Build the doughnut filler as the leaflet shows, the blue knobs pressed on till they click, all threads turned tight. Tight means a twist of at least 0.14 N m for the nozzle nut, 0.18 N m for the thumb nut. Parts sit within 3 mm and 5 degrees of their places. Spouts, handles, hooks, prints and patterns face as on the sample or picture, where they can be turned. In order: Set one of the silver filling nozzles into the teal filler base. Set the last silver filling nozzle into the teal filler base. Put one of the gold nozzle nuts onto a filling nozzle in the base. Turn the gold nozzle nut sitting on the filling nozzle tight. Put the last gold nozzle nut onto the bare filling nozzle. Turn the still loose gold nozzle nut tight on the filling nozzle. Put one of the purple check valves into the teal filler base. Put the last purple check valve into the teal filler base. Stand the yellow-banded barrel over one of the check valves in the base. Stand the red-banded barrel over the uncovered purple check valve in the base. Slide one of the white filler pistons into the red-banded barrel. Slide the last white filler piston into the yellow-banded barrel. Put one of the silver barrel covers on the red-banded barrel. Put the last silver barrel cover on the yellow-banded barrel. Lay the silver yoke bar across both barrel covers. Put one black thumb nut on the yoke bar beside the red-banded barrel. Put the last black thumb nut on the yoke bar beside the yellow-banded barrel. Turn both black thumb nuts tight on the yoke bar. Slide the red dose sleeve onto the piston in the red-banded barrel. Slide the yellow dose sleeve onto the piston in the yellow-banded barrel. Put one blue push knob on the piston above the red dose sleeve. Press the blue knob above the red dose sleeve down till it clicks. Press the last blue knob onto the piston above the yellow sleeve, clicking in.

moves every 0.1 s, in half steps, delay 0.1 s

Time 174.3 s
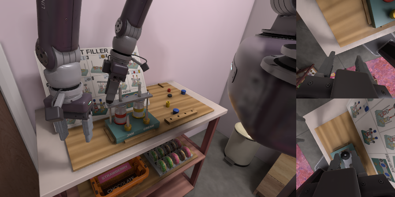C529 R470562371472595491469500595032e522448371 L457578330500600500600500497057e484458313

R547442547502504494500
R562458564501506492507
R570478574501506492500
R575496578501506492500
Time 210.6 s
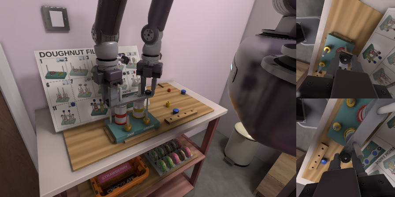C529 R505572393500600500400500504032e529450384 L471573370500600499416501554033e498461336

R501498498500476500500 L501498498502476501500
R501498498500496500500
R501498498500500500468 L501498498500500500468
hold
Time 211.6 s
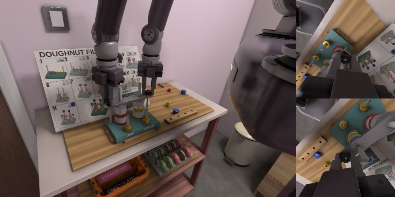C529 R505572393500600500400500504027e529450384 L471573370500600500416500554027e498461335

R501498498500604500500 L501498498500604500500
R501498498500604500500 L501498498500604500500
R501498498500604500500 L501498498500604500500
R501498498500604500500 L501498498500604500500
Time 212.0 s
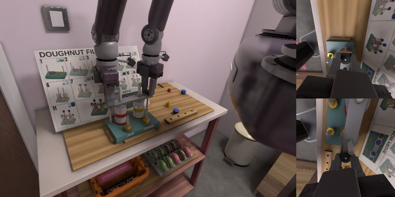C529 R505572393499600500431500572027e529450384 L471574370500600500477500597027e498461335

R501498498500604500500 L501498498500604500500
R501498498500604500500 L501498498500604500500
R501498498500606500500 L501498498500606500500
R501498498500606500500 L501498498500606500500
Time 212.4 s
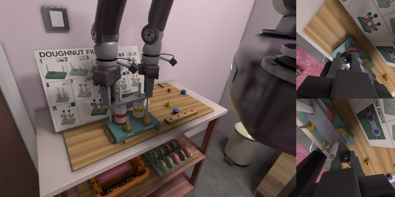C529 R505572393499600500490500599027e529450384 L471574370501600500541500591027e498461335

R501498498500608500500 L501498498499608502500
R501498498500600500500 L503498497499600502500
R503498499500564500500 L503498497500564500500
L501498498500528500500
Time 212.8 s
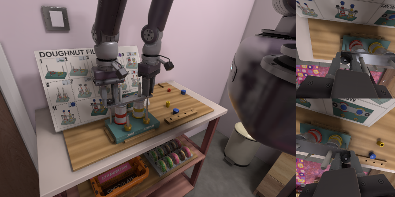C529 R504572394500600500559500581026e529450384 L471574370500600500592500540027e498461335

hold
hold
R503498497500504500510 L501498498500502500510
R503498497500502500506 L501498498500502500506
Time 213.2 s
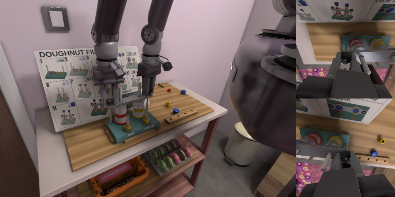C529 R504572394500600500561500580026e529450384 L471573370500600500593500537037e498461335

hold
R501498498
R501496498 L503496499
R501484498 L503484499
R502472501 L502470494
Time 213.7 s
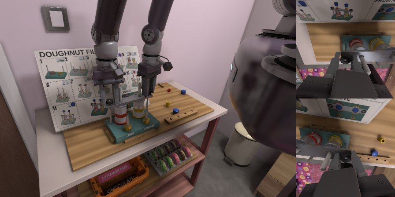C529 R505572393500600500561500579032e530449384 L471573370500600500593500537033e498460335

R509464515 L504464476
R518468534500502500500 L507468453
R531484559 L510480428
R541506577 L510492411
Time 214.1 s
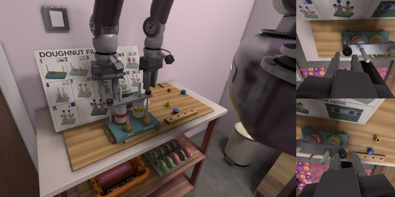C529 R506566397500600500561500579032e533445386 L472567366500600500593500537033e498454332

R545524587 L511500398
R544536589 L513504394
R545540587 L513512394
R547540588502502501500 L513520394
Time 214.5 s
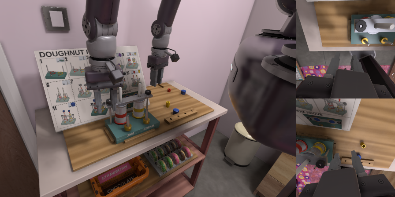C529 R515570415500600499562501579032e538449398 L474567346500600500593500537033e497447323

R547540588 L513524399
R547542588 L514526403499500502500
R546540585 L510522422
R545540587 L509518439
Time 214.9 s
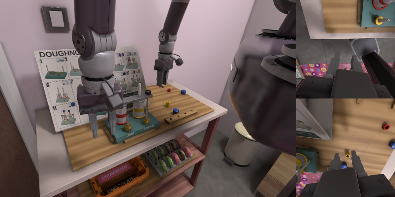C529 R524579433499600499562501578032e544459412 L477571325500600501593500537033e492446314

R546542590503502499500 L505508467
R546542590 L501502487
R544540584
R541538581
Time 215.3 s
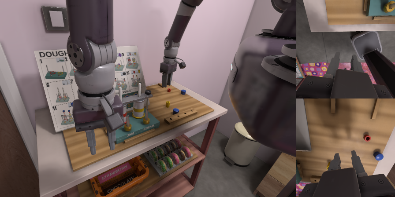C529 R534589454500600499563501577032e554474424 L478574318500600500593500537033e490447310

R536532568
R527522549
R515512526
hold
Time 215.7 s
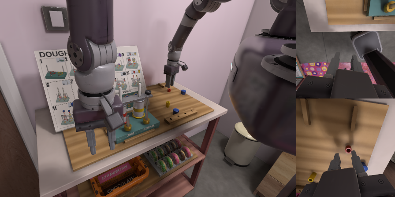C529 R540595467500600499563501578032e559482428 L478574318500600500593500537033e490447310

hold
hold
hold
hold
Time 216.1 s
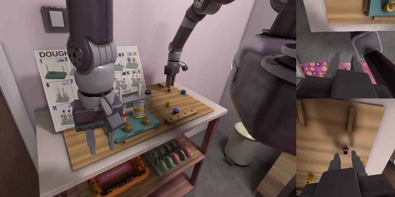C529 R541595468500600500563500578032e560484429 L478574318500600500593500537033e490448310

L501500498
R499496497
hold
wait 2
R501512498
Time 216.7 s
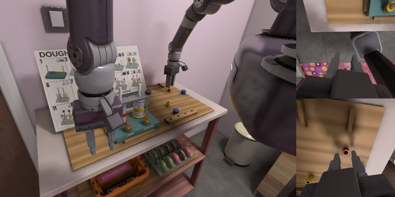C529 R540595468500600500563500578032e559483428 L478574318500600500593500537033e490448310

R501528498
R501534498
R501532498
R501520498
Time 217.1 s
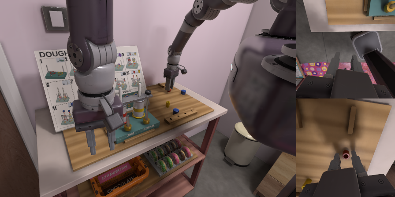C529 R540601468500600500563500578032e559489428 L478574318500600500593500537033e490448310

R502508496
R502500496
hold
R501498498500502500483
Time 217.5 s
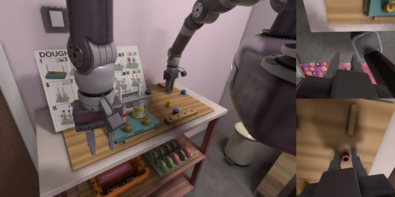C529 R540603468500600500563500578032e560492428 L478574318500600500593500537033e490448310

hold
hold
hold
R501494498
R501484498500500500495
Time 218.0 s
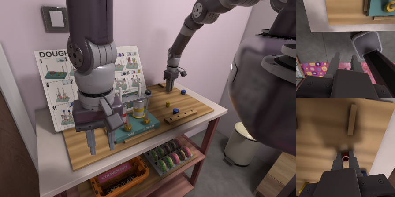C529 R540603468500600500564500577020e560492428 L478574318500600500593500537033e490448310

R500470496500498500500
R489456480500496500500
R475448461500492500500
R462448442500488500500
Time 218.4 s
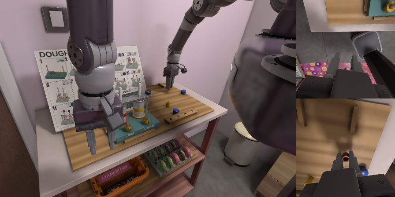C529 R539597466500600501562500578019e559486428 L478574318500600500593500537033e490448310

R452448429500486500500
R447450422498484499500
R445450420498484499500
R446452418497484501500
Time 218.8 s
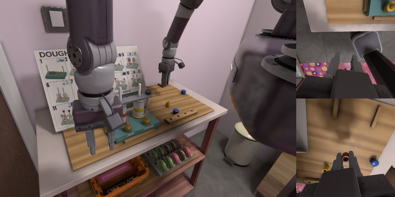C529 R527585449500600501553499585019e549468420 L478574318500600500593500537033e490448310

R448452419497484501500
R447450420499482502500 L501498498
R447450420500482500500
R445452420498484499500
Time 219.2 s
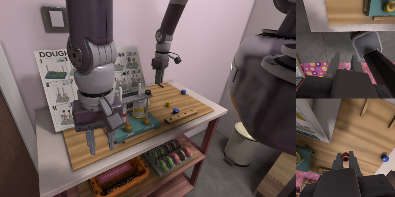C529 R517575433499600501542499591019e541457409 L478574318500600500593500537033e490448310

R445452420498484499500
R445452421497484501500
R447452422497484501500
R447452420498484499500
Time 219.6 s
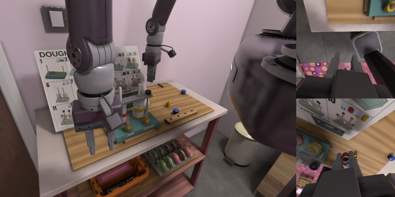C529 R505565416499600501532500595019e536448396 L478574318500600500593500537033e490448310

R447452420500482500500
R445454420500482500500
R444456419497482501500
R444462419497484501500
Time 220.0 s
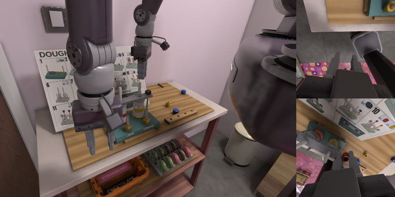C529 R496557402500600501521499598019e533443387 L478574317500600500593500537033e490448310

R443470416497482501500
R444476419500482500500
R447480422500484500500
R456482435499486502500
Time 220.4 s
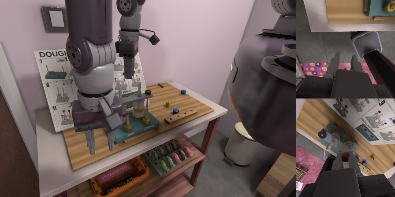C529 R483551383500600501508499600019e528441373 L478574317500600500593500537033e490448310

R467486451497490501500
R485492474
R495496491
hold
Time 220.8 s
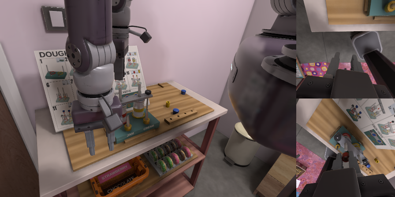C529 R478549376500600500503500600019e526442369 L478574317500600500593500537033e490448310

hold
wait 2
R504498500
R506500502
hold
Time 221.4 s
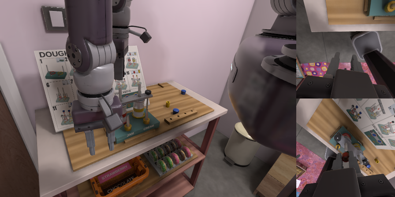C529 R478549376500600500503500600019e526442369 L478574317500600500593500537033e490448310

hold
R503498499
hold
R503504499
R500518500
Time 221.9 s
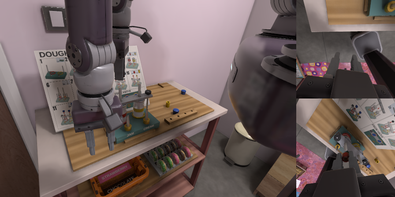C529 R478549376500600500503500600019e526442369 L478574317500600500593500537033e490448310

R500528500502498501500
R503530499
R503526499
R503520499
